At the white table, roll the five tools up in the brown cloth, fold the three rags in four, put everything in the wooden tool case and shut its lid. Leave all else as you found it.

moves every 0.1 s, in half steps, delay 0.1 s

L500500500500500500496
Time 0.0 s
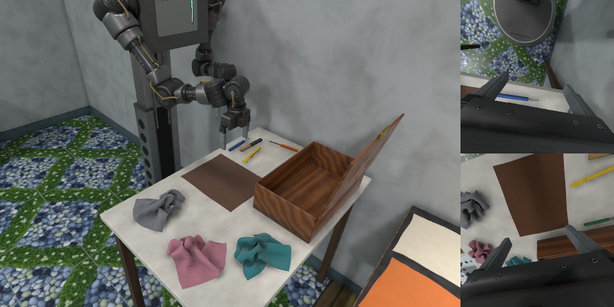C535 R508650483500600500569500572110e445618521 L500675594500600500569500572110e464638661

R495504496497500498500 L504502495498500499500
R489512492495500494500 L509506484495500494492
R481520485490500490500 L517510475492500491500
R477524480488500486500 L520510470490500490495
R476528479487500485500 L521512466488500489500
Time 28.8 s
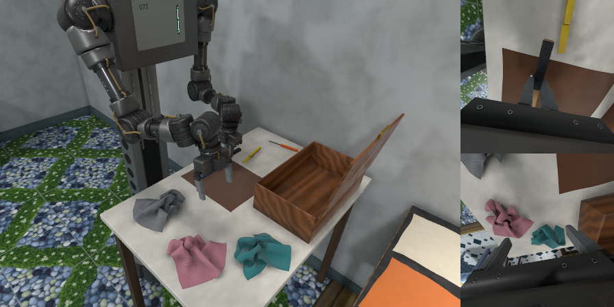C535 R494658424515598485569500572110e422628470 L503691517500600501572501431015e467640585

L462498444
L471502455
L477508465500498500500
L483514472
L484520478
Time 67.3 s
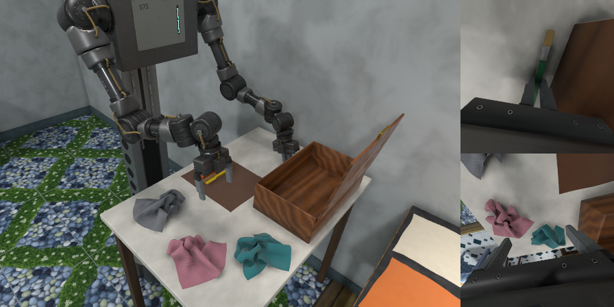C535 R494658424515598485569500572110e422628470 L573700514522595479571469437012e507633579

L478468509
L474474511502500501500
L465482506502500504500
L456486502504502505500
L436490491504502505500
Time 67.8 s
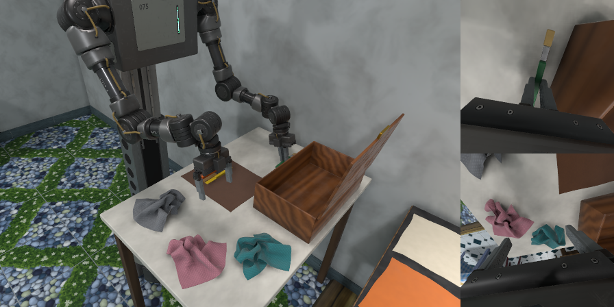C535 R494658424515598485569500572110e422628470 L567694517521596480572471437012e501635580

L422488483506500505500
L404490474508500506500
L396488468507502508500
L388492465508502509500
L385492463508500509500
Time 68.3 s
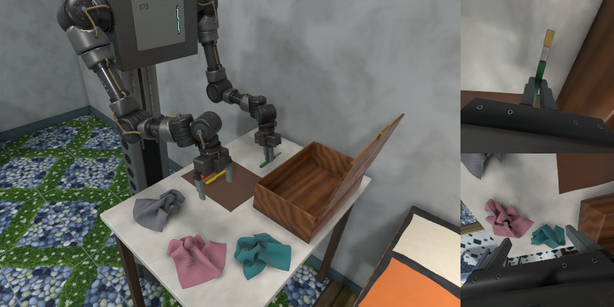C535 R494658424515598485569500572110e422628470 L547691513516597484572478435012e490638580

L384494461508500509500
L386492461508502509500
L394494464508502509500
L401496468507502508500
L414498475507500508500
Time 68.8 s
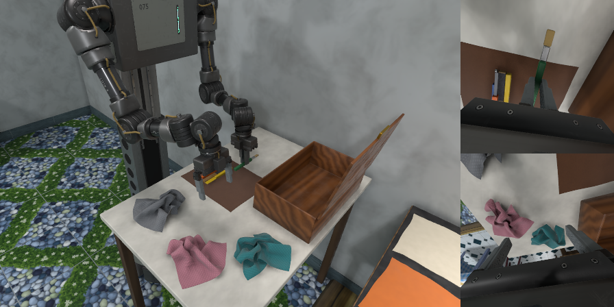C535 R494658424515598485569500572110e422628470 L519689503509599491573487433012e481639577

L429498478505500506500
L444502485505500506500
L453508489505500506500
L458514493504500505500
L460518492504500505500
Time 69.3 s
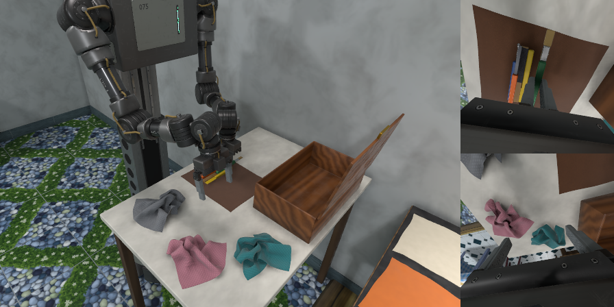C535 R494658424515598485569500572110e422628470 L502689499504600496573495432012e476639574

L465522493504502505500
L471522495
L475520496503500502500
L480516497
L490508497500500503500
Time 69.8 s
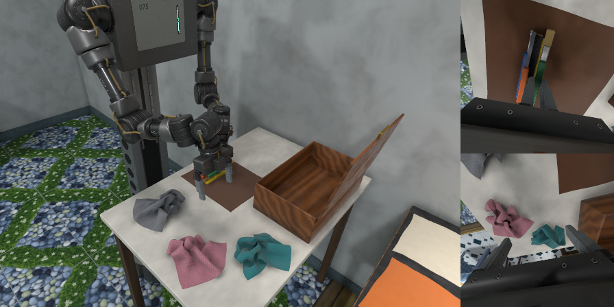C535 R494658424515598485569500572110e422628470 L494694497501600499573499432012e475639572

L496504499
hold
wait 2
L500500500
L500502500
L500506500501500498500
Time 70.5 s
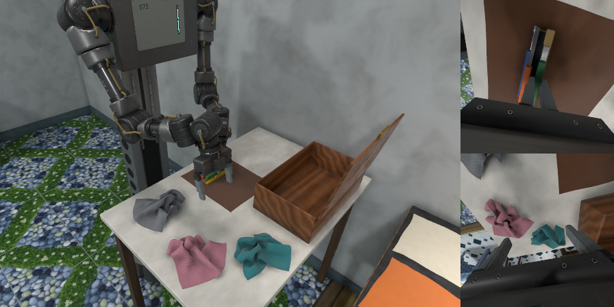C535 R494658424515598485569500572110e422628470 L492696497499600499573500432012e475639572

L500508500
L500508500
L500508500
L500508500
L500508500
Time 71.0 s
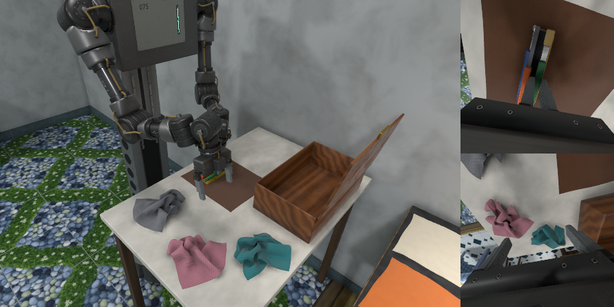C535 R494658424515598485569500572110e422628470 L492698497500600500573500432012e476639572

L502508501
L500508500
L499500502
hold
hold
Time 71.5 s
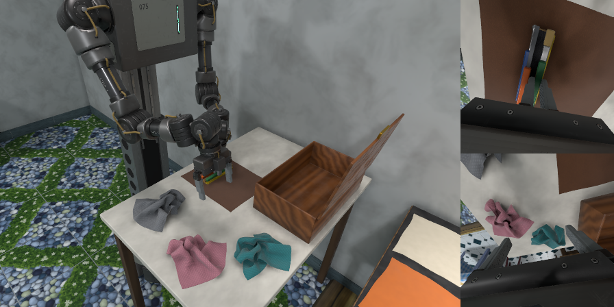C535 R494658424515598485569500572110e422628470 L493698497500600500573500432012e476639572

hold
hold
hold
L500500500500500500510
L500498500500500500506
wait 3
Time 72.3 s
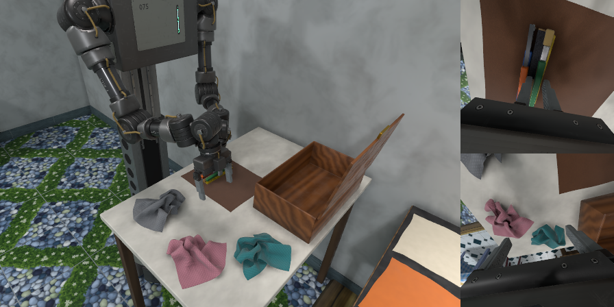C535 R494658424515598485569500572110e422628470 L493698497500600500573500432018e476639572

hold
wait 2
R494508505500496500500 L500492500
R487516507497494500500 L502482501
R482522511497492500500 L502472501
R479524511497490500500 L502470501
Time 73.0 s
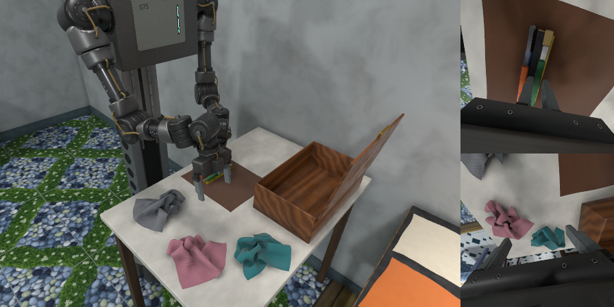C535 R492660426515598484567501575110e419629472 L493695497500600500573500432018e475639572

R476528512497488500500 L500470500
R475530513497488500500 L500474500
R473532515497488500500 L502480501
R475532516497488500500 L504488505
R474530518497486500500 L503494512
